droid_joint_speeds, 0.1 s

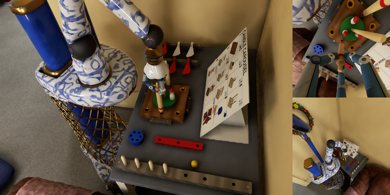R joints 21 11 32 133 -11 39 -5, 367 41 976, -2 -2 -100, 91 41 -3, 15, tips 0 -17 146, 13 7 146, -13 8 146. Torso joints 579. Base. Camera 758 -490 1694, -43 49 -75, 84 52 -14

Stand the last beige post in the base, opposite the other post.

[-0.01, -0.01, 0.01, 0.03, 0.00, -0.02, 0.02, 0.99, 0.000, 0.000, 0.000, 0.005, 0.001, 0.009, 0.000, 0.000, 0.000, 0.000, 0.000, 0.000, 0.00]
